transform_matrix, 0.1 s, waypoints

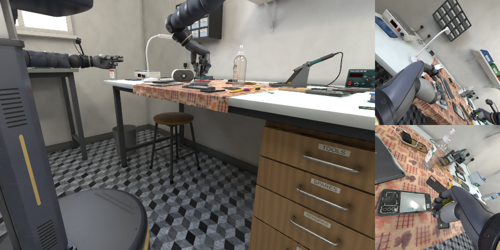R 495 -270 833, -1 -8 -100, 69 -72 5, 4, tips 15 38 124, 25 58 126, 7 55 125, -10 41 60, -22 40 54. L 471 229 904, 29 -96 0, -96 -29 0, 35, tips 15 -22 124, 24 -72 125, 6 -72 125, -10 -40 66, -22 -39 59. Base. Camera -283 -670 856, 82 49 -29, 52 -86 0
right matrix: 0.721 0.693 -0.008 0.495 0.690 -0.719 -0.077 -0.270 -0.059 0.051 -0.997 0.833; gripper: 0.004; thumb: 0.015 0.038 0.124; index: 0.025 0.058 0.126; middle: 0.007 0.055 0.125; ring: -0.010 0.041 0.060; little: -0.022 0.040 0.054
left matrix: -0.001 -0.956 0.292 0.471 -0.001 -0.292 -0.956 0.229 1.000 -0.002 0.000 0.904; gripper: 0.035; thumb: 0.015 -0.022 0.124; index: 0.024 -0.072 0.125; middle: 0.006 -0.072 0.125; ring: -0.010 -0.040 0.066; little: -0.022 -0.039 0.059
base: 0.000 0.000 0.000

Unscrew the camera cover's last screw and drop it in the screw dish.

right matrix: 0.740 0.667 0.092 0.541 0.673 -0.732 -0.107 -0.201 -0.005 0.141 -0.990 0.833; gripper: 0.000; thumb: 0.016 0.041 0.123; index: 0.023 0.053 0.124; middle: 0.007 0.053 0.124; ring: -0.010 0.042 0.060; little: -0.021 0.041 0.053
left matrix: -0.002 -0.956 0.292 0.471 -0.001 -0.292 -0.956 0.229 1.000 -0.002 0.000 0.904; thumb: 0.016 -0.023 0.124; index: 0.024 -0.071 0.125; little: -0.021 -0.039 0.059
base: 0.000 0.000 0.001
